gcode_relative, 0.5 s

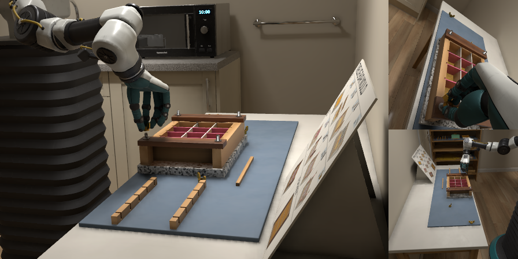R 499 -425 124, -1 4 -100, 28 96 4, 8, tips 15 30 125, 21 52 126, 4 52 124, -12 64 121, -28 50 109. Base. Camera 912 -1487 387, -26 93 -24, 96 26 -4

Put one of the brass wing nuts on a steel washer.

G91 G1 X-0.7 Y-0.4 Z-6.2 A0.0 B0.0 C0.0 S0.0
